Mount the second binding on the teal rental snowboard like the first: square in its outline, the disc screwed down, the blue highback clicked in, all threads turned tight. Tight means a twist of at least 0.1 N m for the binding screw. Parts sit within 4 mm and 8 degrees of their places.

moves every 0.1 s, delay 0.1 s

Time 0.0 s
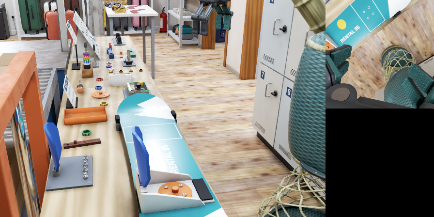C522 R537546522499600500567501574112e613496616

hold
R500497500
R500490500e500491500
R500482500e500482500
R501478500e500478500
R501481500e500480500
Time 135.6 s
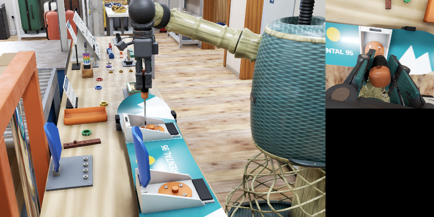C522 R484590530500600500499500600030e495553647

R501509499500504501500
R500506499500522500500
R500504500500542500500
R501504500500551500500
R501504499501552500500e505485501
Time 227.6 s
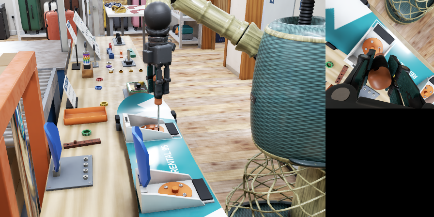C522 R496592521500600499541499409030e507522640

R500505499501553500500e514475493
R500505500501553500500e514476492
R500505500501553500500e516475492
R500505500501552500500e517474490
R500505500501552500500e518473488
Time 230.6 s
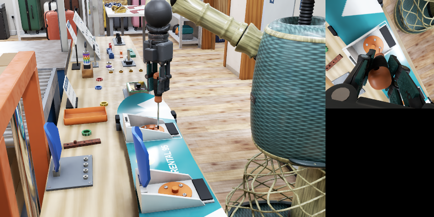C522 R496591522500600500590500456030e501533641

R501499500500452500500e490522500
R500500500500470500500
hold
hold
hold
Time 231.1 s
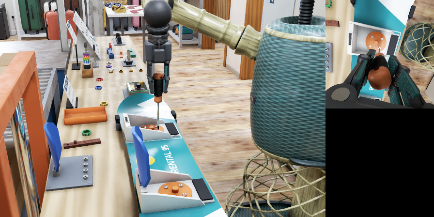C522 R496591522500600500599500511030e498539641

hold
R501501499
hold
R501502499
R500506500
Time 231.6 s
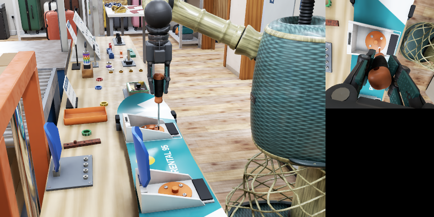C522 R496591521500600500599500510030e498539641

R500509500500503500500
R500506500500519500500
R501505499500537500500
R500505499500545500500
R500505499500548500500e508483499
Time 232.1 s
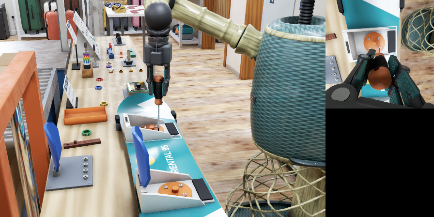C522 R496592521500600500594500467030e500534641

R500505500500549500500e508484499
R500505499501548500500e509481498
R500505499501549500500e510479497
R500505499501550500500e510479496
R500505500500550500500e511479496
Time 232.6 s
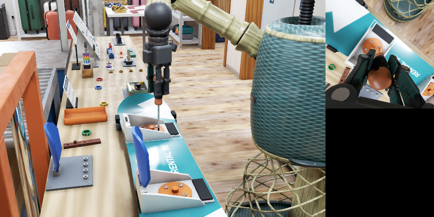C522 R496592521500600500536500407030e505524640

R500505500500547500500e511479496
R500505500500532500500
hold
R500505500500507499500
hold
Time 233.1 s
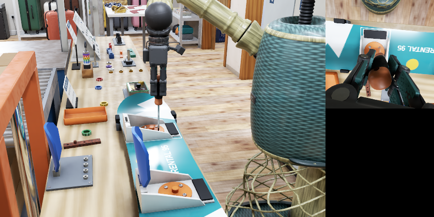C522 R496592521499600500497500400030e509518639

R500505500500504499500
R500505499500500499500
R500504500500496499500
R500499500500495499500
R500494500500496499500
R497492499500492500500
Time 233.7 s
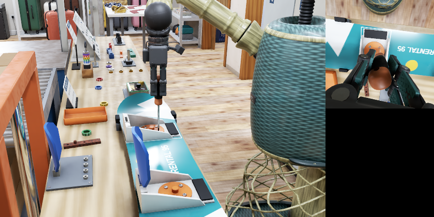C522 R496592521500600500502500400030e508519639

R494493498500483500500
R492497498500470500500
R492500498500458500500e487524501
R493500499500453500500
R493500499500452500500
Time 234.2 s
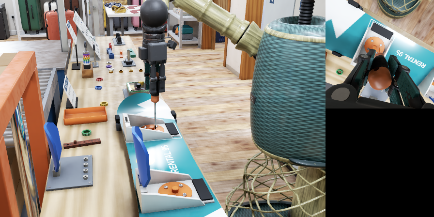C522 R492590520500600500552500415030e503527639

R493500498499452499500
R494501498499452499500
R494501499500452500500e489524499
R493501499500452501500
R493501498500452500500
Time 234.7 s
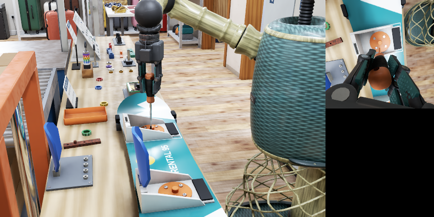C522 R489590520500600500599500489030e498539639

R494501498500455500500
R497500499500472500500
hold
hold
hold
